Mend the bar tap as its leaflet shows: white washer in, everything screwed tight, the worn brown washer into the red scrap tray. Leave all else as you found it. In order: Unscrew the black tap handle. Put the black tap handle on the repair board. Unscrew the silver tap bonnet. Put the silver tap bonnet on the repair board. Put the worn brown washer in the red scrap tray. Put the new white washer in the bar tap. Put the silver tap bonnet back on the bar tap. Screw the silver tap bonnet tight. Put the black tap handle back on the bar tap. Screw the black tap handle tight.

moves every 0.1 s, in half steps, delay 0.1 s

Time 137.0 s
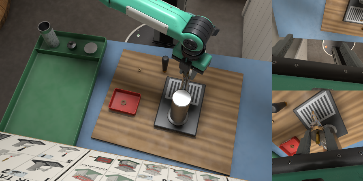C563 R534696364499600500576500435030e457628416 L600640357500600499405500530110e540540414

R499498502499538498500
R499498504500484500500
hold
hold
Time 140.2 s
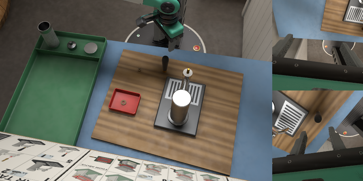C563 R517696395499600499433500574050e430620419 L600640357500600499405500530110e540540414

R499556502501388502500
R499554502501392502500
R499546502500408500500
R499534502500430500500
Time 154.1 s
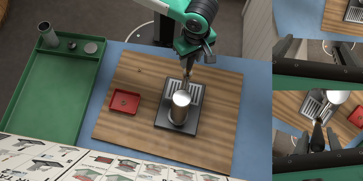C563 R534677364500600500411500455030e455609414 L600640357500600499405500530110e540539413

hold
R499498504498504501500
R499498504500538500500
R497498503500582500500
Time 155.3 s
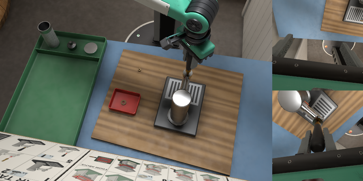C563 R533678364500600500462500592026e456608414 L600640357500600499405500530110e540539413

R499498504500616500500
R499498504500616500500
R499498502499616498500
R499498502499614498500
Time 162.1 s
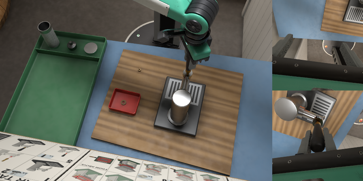C563 R533678364500600500492500600026e456607414 L600640357500600499405500530110e540539413

R499498502499616498500
R499498502500614500500
R499498502500616500500
R499498502500616500500
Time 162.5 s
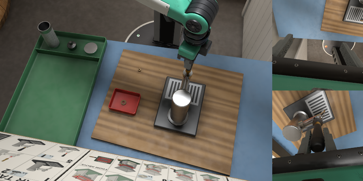C563 R534678364500600500568500573026e456606414 L600640357500600499405500530110e540539413

R499498502499616498500
R499498502499614498500
R499498502500614500500
R499498502500616500500
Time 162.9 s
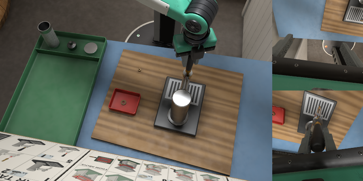C563 R533678364500600500600500499026e456605414 L600640357500600499405500530110e540539413

R499498504500616500500
R499498504500616500500
R499498502500616500500
R499498502500616500500
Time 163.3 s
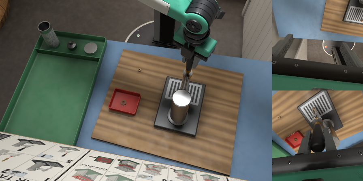C563 R533678364500600500566500425026e456604414 L600640357500600499405500530110e540539413

R499498502500616500500
R499498502500616500500e508490500
R499498502499612498500
R499498504500578500500
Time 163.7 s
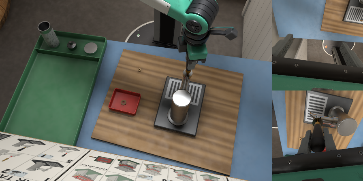C563 R533678364500600500489500401026e457602414 L600640357500600499405500530110e540539413

R499498504498534501500
hold
R499498502
R499498502500500500515
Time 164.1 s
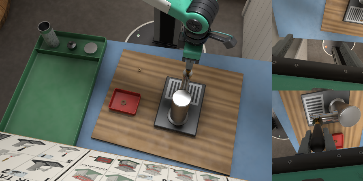C563 R534678364500600499474499403026e457601414 L600640357500600499405500530110e540539413

hold
hold
hold
R499498502499498498500
R499498502500466500500
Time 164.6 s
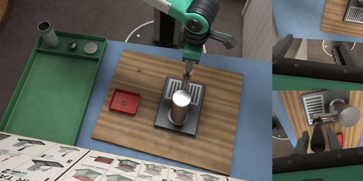C563 R534678364500600499475499403041e457601414 L600640357500600499405500530110e540539413

R499498502500424500500
R499498504500400500500
R497498503500394500500
R499496502498394501500
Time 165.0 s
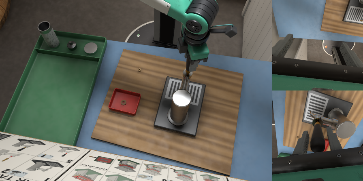C563 R534678364500600500537500407041e457603414 L600640357500600499405500530110e540539413

R499496502498394501500
R499498504498392501500
R499500502500392500500
R499498502500394500500
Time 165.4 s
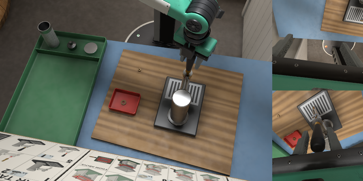C563 R534678364500600500592500460041e456604414 L600640357500600499405500530110e540539413

R499498502498394501500
R497498503498394501500
R497498505498394501500
R499496502500394500500
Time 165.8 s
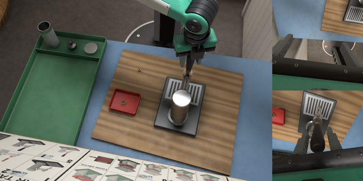C563 R534678364500600500594500535041e456605414 L600640357500600499405500530110e540539413

R499498502500392500500
R499498502498392501500
R499498502498394501500
R499498502500394500500
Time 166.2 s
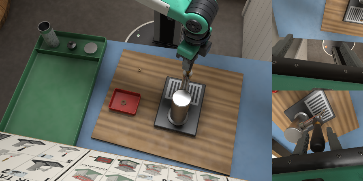C563 R534678364500600499543501590041e456606414 L600640357500600499405500530110e540539413

R499498504500394500500
R499498504498394501500
R499498502498394501500
R497498503501394502500
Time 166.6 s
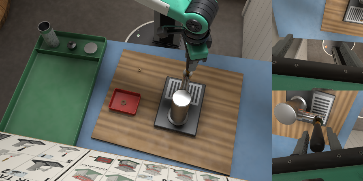C563 R534678364500600499468501595041e455607414 L600640357500600499405500530110e540539413

R497498503501392502500
R499498502500392500500
R499498502498394501500
R499498502498394501500
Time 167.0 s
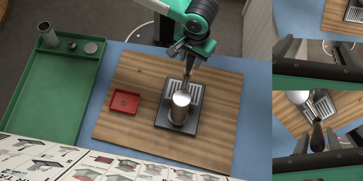C563 R534678364500600500411500545041e455608414 L600640357500600499405500530110e540539413

R499498504500396500500
R499498502500428500500
R499496502500468500500
hold
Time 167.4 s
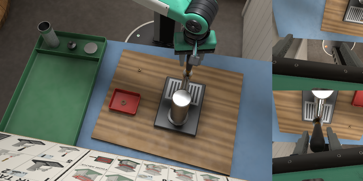C563 R534678364500600500400500495041e455608414 L600640357500600499405500530110e540539413

R499498504500500500460
hold
hold
R499498502
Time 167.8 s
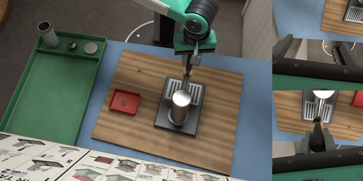C563 R534678364500600500400500494026e455608414 L600640357500600499405500530110e540539413

R499498502500504500500
R499498502500538500500
R499498502500582500500
R499498502500608500500
R499498502499614498500
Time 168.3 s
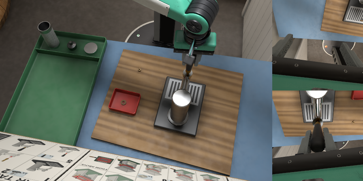C563 R534678364500600500405500533026e456608414 L600640357500600499405500530110e540539413

R499498502499616498500
R499498502499616498500
R499498504500616500500
R499498504500616500500
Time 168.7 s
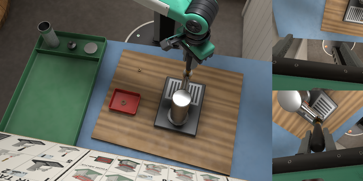C563 R534678364500600500461500592026e456608414 L600640357500600499405500530110e540539413

R499498504499614498500
R499498502499614498500
R499498502499616498500
R499498502500616500500e504494499
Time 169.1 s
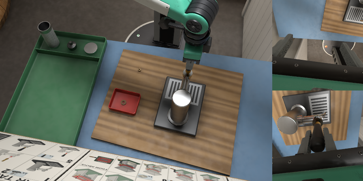C563 R534678364500600500541500591026e456607414 L600640357500600499405500530110e540539413

R499498502500616500500
R499498502500616500500
R499498504499616498500
R499498504499616498500
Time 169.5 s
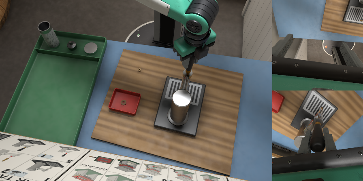C563 R534678364500600500595500530026e456606414 L600640357500600499405500530110e540539413

R499498502499616498500
R499498502500616500500
R501498502500616500500
R501498502500616500500
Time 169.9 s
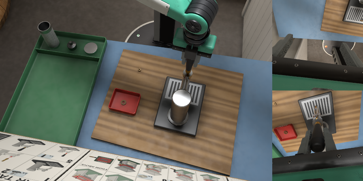C563 R533678364500600500586500449026e457604414 L600640357500600499405500530110e540539413

R499498502499616498500
R499498502499614498500
R499498502499614498500
R499498502499612498500e504486501
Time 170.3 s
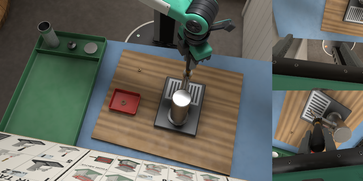C563 R533678364500600500520500402026e457603414 L600640357500600499405500530110e540539413

R499498504498578501500
R501498502498534501500
R499498502500508500500
R499498502
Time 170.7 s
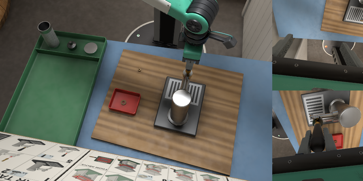C563 R534678364499600500475500403026e458601414 L600640357500600499405500530110e540540414

R499498502499500498515
hold
hold
hold
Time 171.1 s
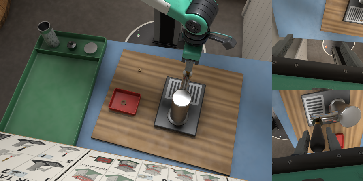C563 R534678364500600500474500403041e457601414 L600640357500600499405500530110e540540414

R499498504498496501500
R499498502498464501500
R499498502500424500500
R497498503501400502500
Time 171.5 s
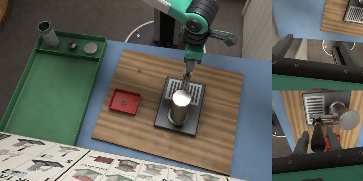C563 R534678364500600500500500400041e457602414 L600640357500600499405500530110e540540414

R497498503499392502500
R499498502498392501500
R499498504500392500500
R499498504500392500500
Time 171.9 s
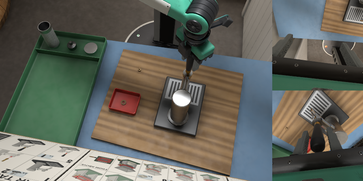C563 R534678364500600500571500429041e457604414 L600640357500600499405500530110e540540414

R499498502500392500500
R499498502498392501500
R499498502498392501500
R499498502500392500500
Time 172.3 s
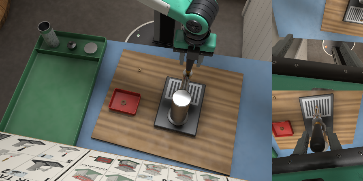C563 R534678364500600500600500500041e456605414 L600640357500600499405500530110e540540414

R497498503500392500500
R499498502498392501500
R499498502498392501500
R499498504500392500500
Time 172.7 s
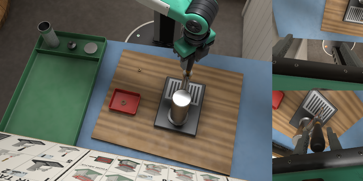C563 R534678364500600500571500570041e456606414 L600640357500600499405500530110e540540414

R499498502500392500500
R499498502498392501500
R497498503498392501500
R497498505500392500500
